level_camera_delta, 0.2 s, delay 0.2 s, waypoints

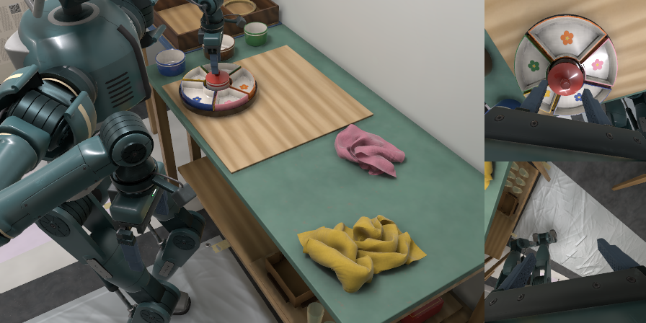R -174 666 544, 0 100 0, -23 0 -97, 110. L -108 871 1389, 1 100 0, -6 0 -100, 62. Base. Camera 994, -2 68 73, 100 3 0

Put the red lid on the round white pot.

R500500500 L500460500499500501536 B500500500
